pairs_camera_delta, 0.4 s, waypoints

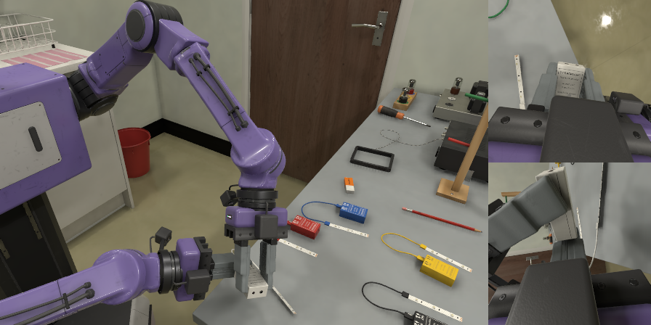R -2 186 609, 90 4 42, -17 95 27, 3. L 17 197 551, -4 100 -5, -91 -5 -41, 34. Camera 558, 1 -84 -54

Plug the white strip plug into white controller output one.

R: position x=+4 y=+5 z=-14 rotation rx=-0.5 ry=+0.7 rz=+0.5 grip=-3 | L: position x=-1 y=+0 z=+3 rotation rx=+0.6 ry=-0.1 rz=+0.3 grip=-34
